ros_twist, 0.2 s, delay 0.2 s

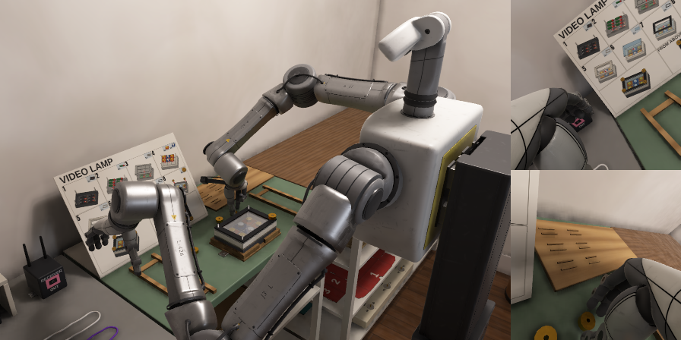R 624 -53 31, 1 -2 -100, 53 -85 2, 27, tips 15 30 135, 26 74 136, 7 73 136, -11 44 71. L 541 439 162, 0 -1 -100, -100 0 0, 104, tips 7 24 126, 25 -126 126, 7 -126 127, -11 -127 123. Base. Camera -246 914 830, 56 -70 -45, -78 -63 1

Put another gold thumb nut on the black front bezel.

right_twist: {linear: {x: 0.000, y: 0.000, z: -0.009}, angular: {x: 0.00, y: 0.00, z: 0.00}}
right_gripper: {position: 0.004}
right_thumb: {thumb_x: 0.001, thumb_y: 0.007, thumb_z: 0.000}
right_index: {index_x: 0.000, index_y: -0.020, index_z: 0.001}
right_middle: {middle_x: 0.000, middle_y: -0.005, middle_z: 0.001}
right_ring: {ring_x: 0.000, ring_y: 0.000, ring_z: 0.000}
left_twist: {linear: {x: 0.000, y: 0.000, z: 0.000}, angular: {x: 0.00, y: 0.00, z: 0.00}}
left_gripper: {position: 0.104}
left_thumb: {thumb_x: 0.000, thumb_y: 0.000, thumb_z: 0.000}
left_index: {index_x: 0.000, index_y: 0.000, index_z: 0.000}
left_middle: {middle_x: 0.000, middle_y: 0.000, middle_z: 0.000}
left_ring: {ring_x: 0.000, ring_y: 0.000, ring_z: 0.000}
cmd_vel: {linear: {x: 0.000, y: 0.000}, angular: {z: 0.00}}
